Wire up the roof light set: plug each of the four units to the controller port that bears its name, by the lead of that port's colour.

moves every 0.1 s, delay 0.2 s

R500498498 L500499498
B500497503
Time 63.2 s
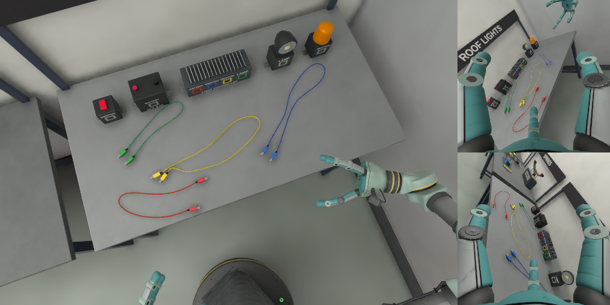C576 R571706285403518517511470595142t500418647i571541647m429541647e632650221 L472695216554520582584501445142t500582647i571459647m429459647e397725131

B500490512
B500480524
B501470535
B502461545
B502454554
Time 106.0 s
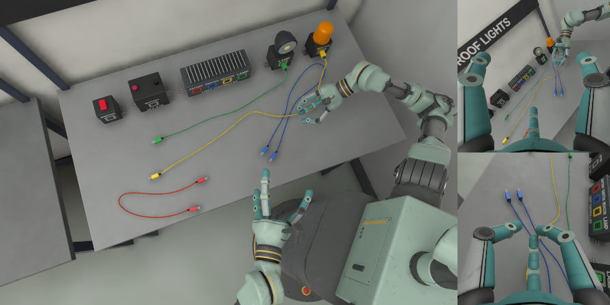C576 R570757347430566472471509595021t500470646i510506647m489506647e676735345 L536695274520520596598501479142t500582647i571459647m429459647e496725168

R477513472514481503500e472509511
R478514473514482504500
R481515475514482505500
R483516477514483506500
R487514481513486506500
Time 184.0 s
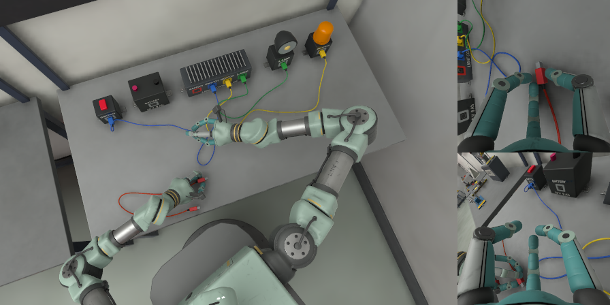C576 R478751330411543517546580538020t500469647i510506646m490505646e594697314 L478780295547571553552527419019t500530647i510494647m490494647e397743218

Lt500494500i495503500m505503500
L499499498t500494500
Lt500494500i496503500m504503500
Lt500495498i494503496m506504496
L500498499t500486493i482510487m518511487
L500496499t500477488i473515476m528516476
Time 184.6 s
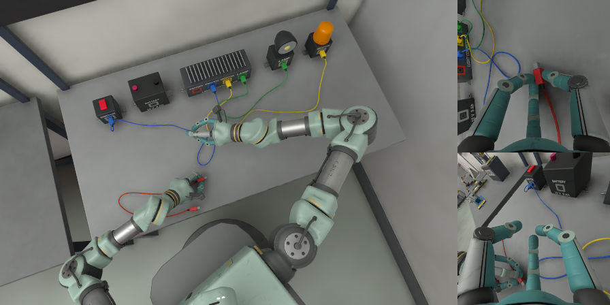C576 R478751330411543517546580538020t500469647i510506646m490505646e594697314 L478780295547571553552527419010t500524648i507497648m493496648e397743218

L500491499t500475486i470516473m530517472
L500480499t500478489i473515478m528515477
L501469499t500483492i479512484m522512483
L501461499
L500459498
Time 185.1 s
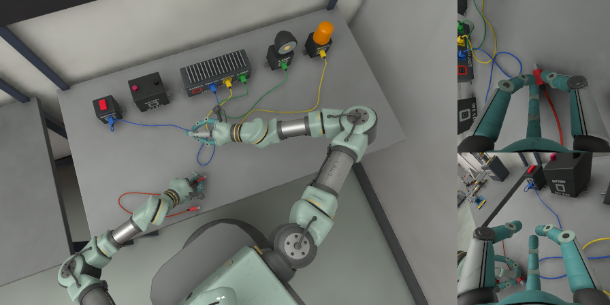C576 R478751330411543517546580538020t500469647i510506646m490505646e594697314 L478777295547571553552526419006t500522646i505498646m495498646e396740219

L500458498
L500459498
L500464498
L500471498
L500481499
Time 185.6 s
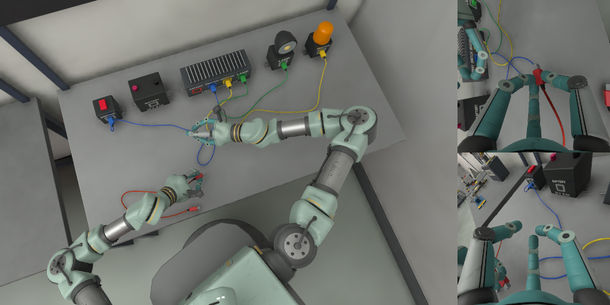C576 R478751330411543517546580538020t500469647i510506646m490505646e594697314 L478760295547571553552527419006t500522646i505498646m494498646e393729225

hold
hold
hold
hold
B499497497
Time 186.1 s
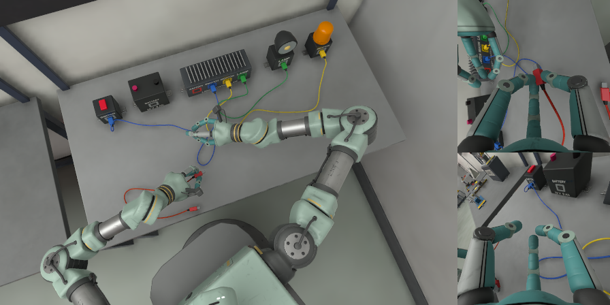C576 R478751330412544517546580538020t500469647i510506646m490505646e594697314 L478754295547571553552526419006t500522646i505498646m494498646e393726226

B498488488
B495476474
B492464461
B490455451
B488449445
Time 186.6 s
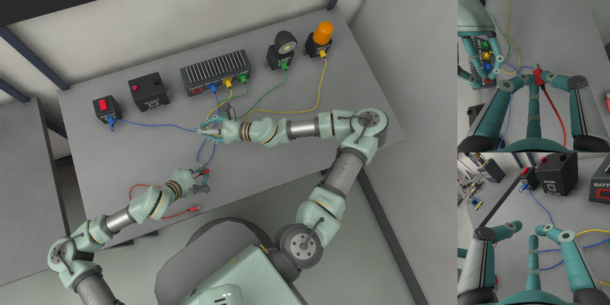C576 R493751335413544523550580535020t500469647i510506646m490505646e610697312 L491754300551570550547526416006t500522646i505498646m494498646e404726238

B487446441
B487446442
B488450446
B490458453
B492468464
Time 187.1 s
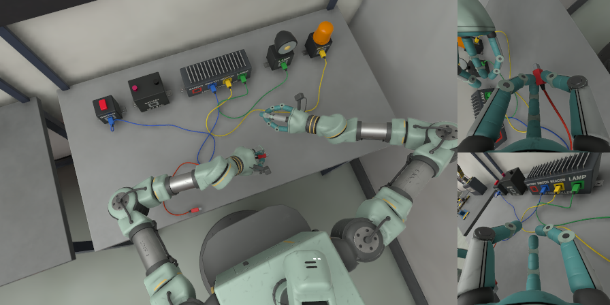C576 R551751346419543540555580524020t500469647i510506646m490505646e658697299 L542754313559571538528527408006t500522646i505498646m494498646e441726269

B495479477
B498491490
hold
hold
hold
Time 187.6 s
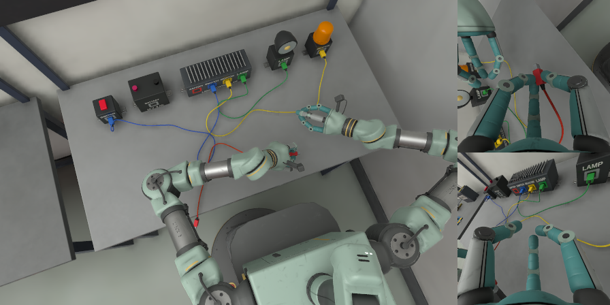C576 R571751346423543546557580520020t500469647i510506646m490505646e674696292 L559754313562571534521527406006t500522646i505498646m494498646e454726278

hold
hold
hold
hold
hold
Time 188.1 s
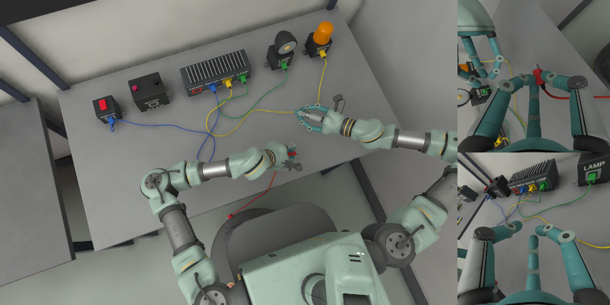C576 R571751347423543546557580519020t500469647i510506646m490505646e674697291 L560754314562571534521527406006t500522646i505498646m494498646e455726278

R498498499
hold
hold
L498497499499498498500
L493495500497495495500
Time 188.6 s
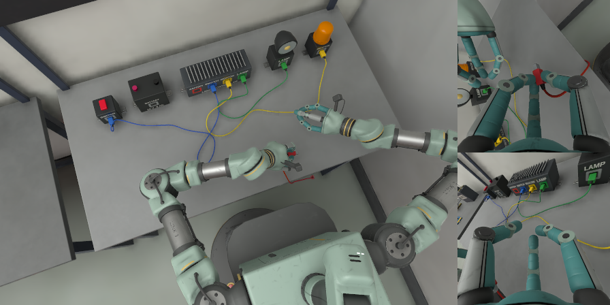C576 R571751347423544546557580520020t500469647i510506646m490505646e674697291 L559754314562571534521526406006t500522646i505498646m494498646e455726278

L486493501495491490500
L479491503493489487500
L473491503491487485500
L468491504491486484500
L465492505491486484500
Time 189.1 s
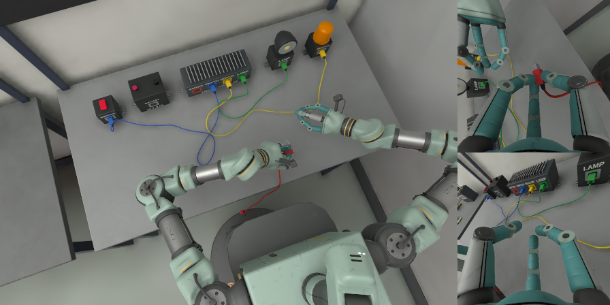C576 R571751347423544546557580520020t500469647i510506646m490505646e674697292 L553752315567565536535515408006t500522646i505498646m494498646e449731272

L462493505491486484500
L458494506491486484500
L455495507491485483500
L452496507491485483500
L451497507491486484500
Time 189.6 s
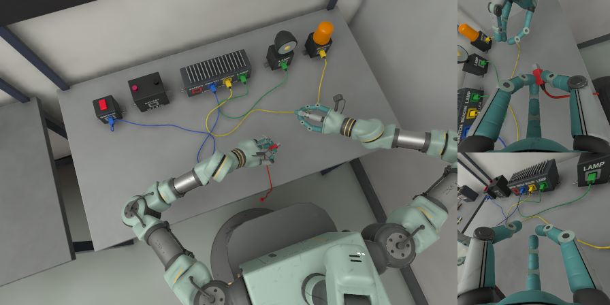C576 R571751347423543546557580520020t500469647i510506646m490505646e674697291 L537749318573554543555492417006t500522646i505498646m494498646e438738257

L449498508491486484500
L447499509491486484500
L445501509491485484500
L445502509491486484500e488507465
L444504509491486484500
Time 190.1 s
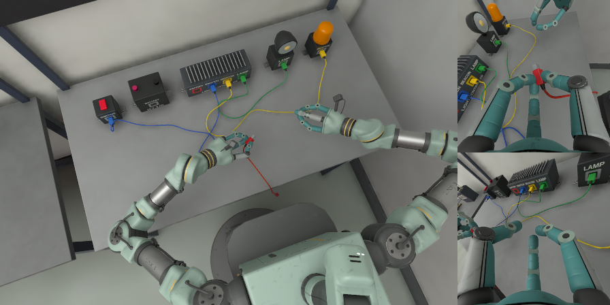C576 R571751347423543546557580520020t500469647i510506646m490505646e674697291 L515748323574543552566466433006t500522646i505498646m494498646e428742240

L443505510491486484500
L443506510491485484500
L444507511491485484500
L444509511491485484500
L445511512491486484500
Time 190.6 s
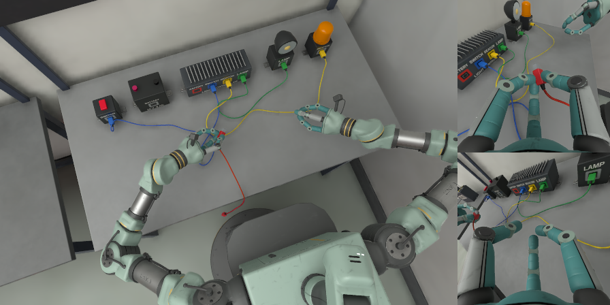C576 R571751347423544546557580520020t500469647i510506646m490505646e674697291 L491751328571533562567442454006t500522646i505498646m494498646e425744227

L446513512491486484500
L447514512491486484500
L449516513491485484500
L451517513490485484500
L454519513490485484500
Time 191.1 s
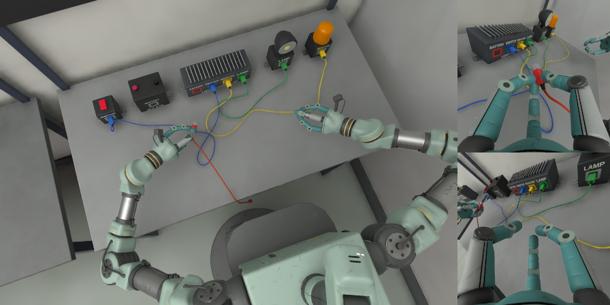C576 R571751347423544546557580520020t500469647i510506646m490505646e674697291 L468756334564527572558422477006t500522646i505498646m494498646e425747222

L456521513491486484500
L459523514491486484500
L461525514491485484500
L465526515491485484500
L469528515491485484500
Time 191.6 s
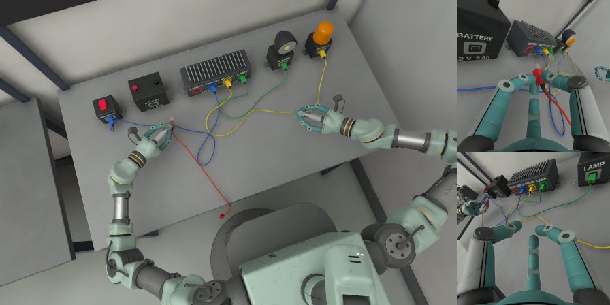C576 R571751347423544546557580520020t500469647i510506646m490505646e674697291 L449766341554523581540408499006t500522646i505498646m494498646e428750223

L475526513492487486500
L481521510493489489500
L489514506495493493500
hold
hold
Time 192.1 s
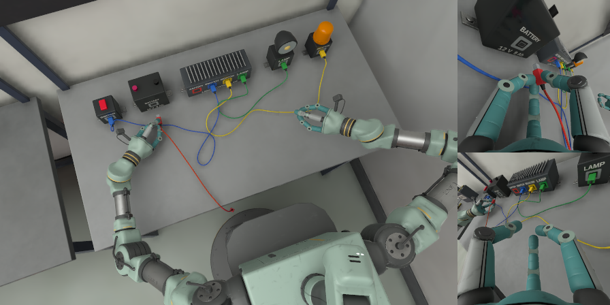C576 R571751347423544546557580520020t500469647i510506646m490505646e674697291 L439776347544524587521403516006t500522646i505498646m494498646e432753228

hold
hold
hold
hold
L500498500
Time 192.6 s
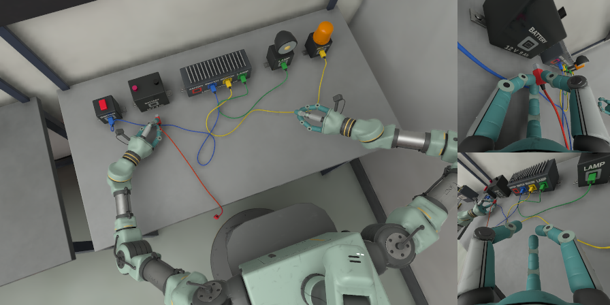C576 R571751347423544546557580520020t500469647i510506646m490505646e674697291 L438777347543524587520403517006t500522646i505498646m494498646e433753229

hold
hold
L501499499
hold
hold
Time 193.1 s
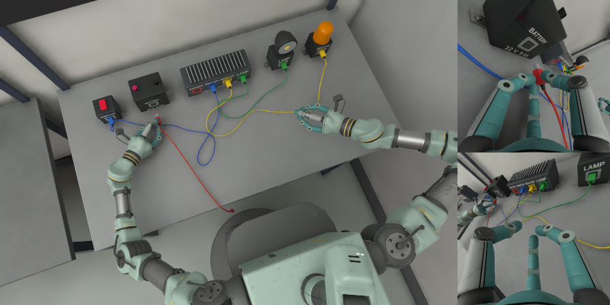C576 R571751347423544546557580520020t500469647i510506646m490505646e674697291 L438777347543524587520403517006t500522646i505498646m494498646e433753229

hold
hold
hold
hold
L498500508501499500500
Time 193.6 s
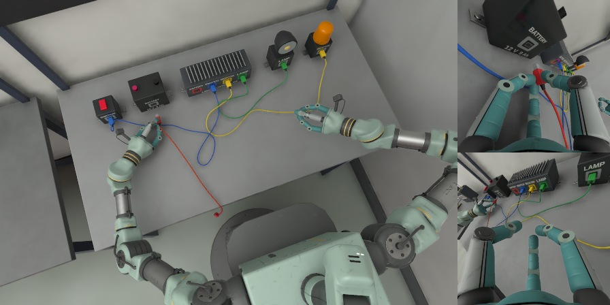C576 R571751347423544546557580520020t500469647i510506646m490505646e674697291 L438777347543524587520403517006t500522646i505498646m494498646e433753229

L495501517503499500500
L493501523503499500500
L492500523503499500500
R500499499 L494499518
L496499513501499500500
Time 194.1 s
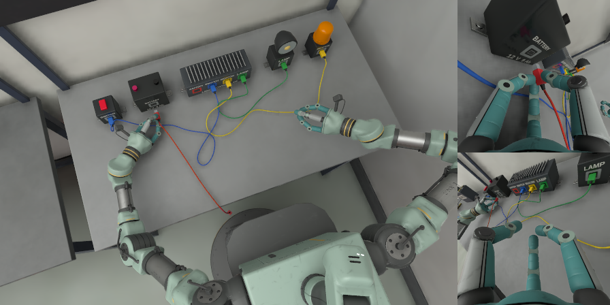C576 R571751347423544546557580520020t500469647i510506646m490505646e674697291 L436778354542521588519403514006t500522646i505498646m494498646e436753237

L497499508
L498498506
L498498504
L498498504
L498498504
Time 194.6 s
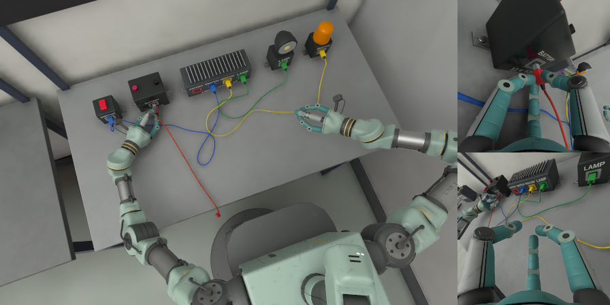C576 R571751347423543546557580520020t500469647i510506646m490505646e674697291 L435778359542521588519403514006t500522646i505498646m494498646e438751243

L498498505t500480490i476513480m525513480
Lt500478489i473515478m528515477
Lt500476487i471516474m530516474
hold
hold
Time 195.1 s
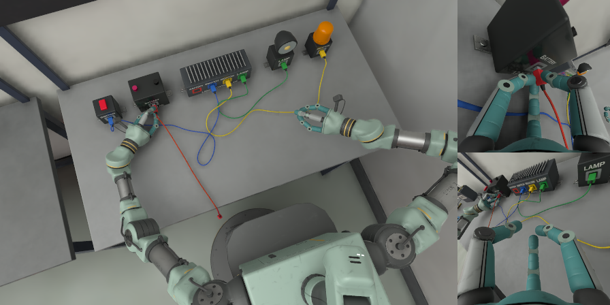C576 R571751347423543546557580520020t500469647i510506646m490505646e674697291 L434778360542521588519403514005t500522646i504498645m494498646e438750245

hold
hold
hold
hold
L500498504
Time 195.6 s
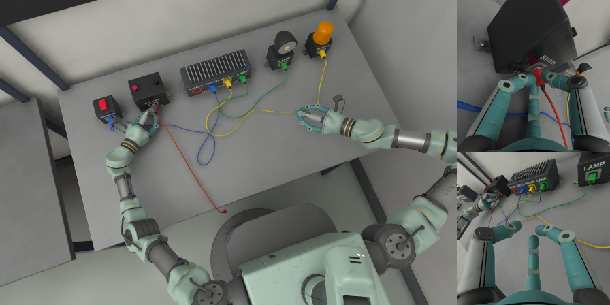C576 R571751347423544546557580520020t500469647i510506646m490505646e674697291 L434778360542521588519403514005t500521646i504498645m494498646e439750245

L501498507
L501497510
L501497511i472516475
hold
L502498508
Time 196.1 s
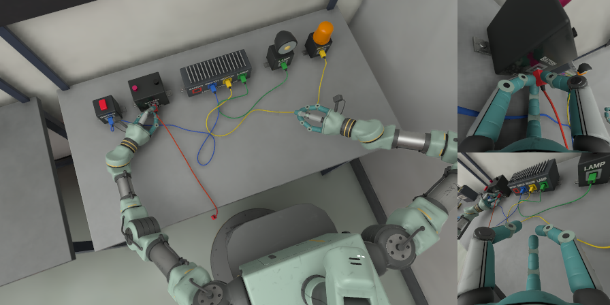C576 R571751346423543546557580520020t500469647i510506646m490505646e674697292 L434778361542521588520403513005t500521645i504498645m494498646e439749248

hold
hold
hold
hold
L501498502
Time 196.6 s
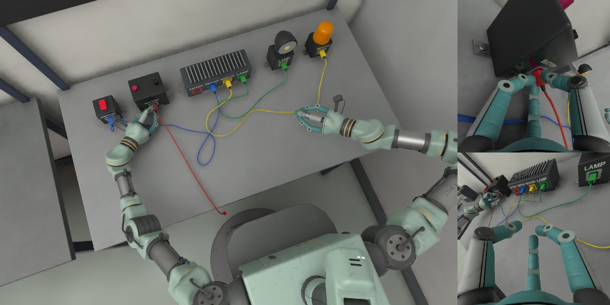C576 R571751346423543546557580520020t500469647i510506646m490505646e674697292 L434778361542521588519403513005t500521645i504498645m494498646e440749248

L501498499
L501498497
L502498496
hold
hold
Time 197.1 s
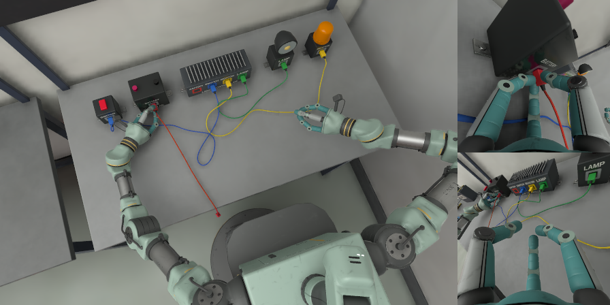C576 R571751347423544546557580519020t500469647i510506646m490505646e674697292 L434778361542521589519403514005t500521645i504498645m494498646e439749246

hold
hold
hold
Lt500502499i494503496m507503495
Lt500512499i506496501m495497500
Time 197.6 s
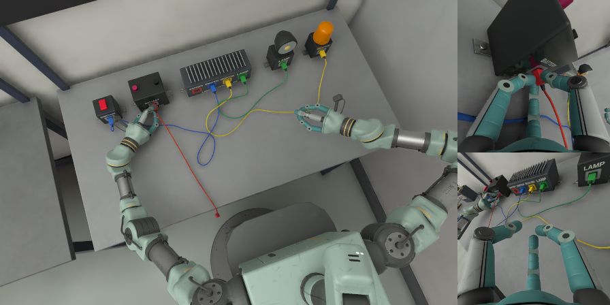C576 R571751347423544546557580520020t500469647i510506646m490505646e675697291 L434778361541521589519403514005t500521645i504498645m495497646e439750246

Lt500511498
Lt500512499i504497501
Lt500502501
Lt500497502m499499501
hold
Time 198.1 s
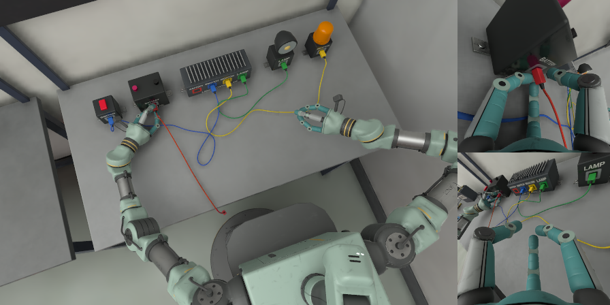C576 R571751347423543546557580520020t500469647i510506646m490505646e675697291 L435778360542521589519403514022t500535644i510494646m490495646e439750245

Lt500497501
Lt500499501
hold
hold
hold
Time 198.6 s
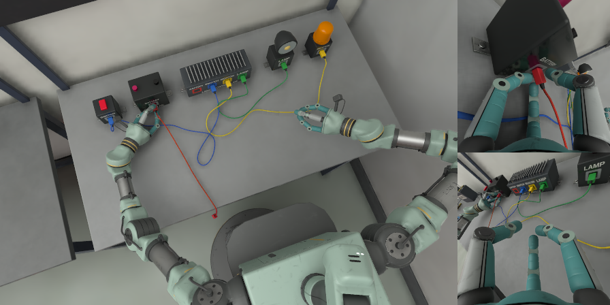C576 R571751347423544546557580520020t500469647i510506646m490505646e674697291 L435778361542521589519403514020t500530646i510494646m489494647e439750245

hold
hold
hold
hold
hold
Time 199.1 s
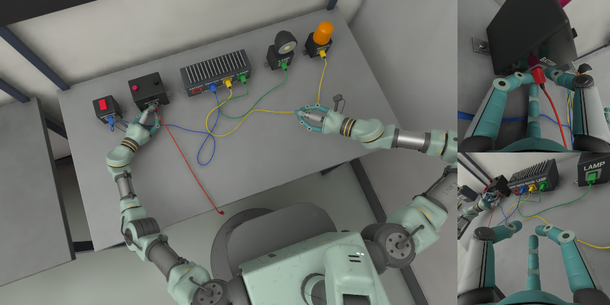C576 R571751347423544546557580520020t500469647i510506646m490505646e674697291 L434778361542521589519403514020t500530647i510494646m489494647e439750245

hold
hold
hold
hold
hold
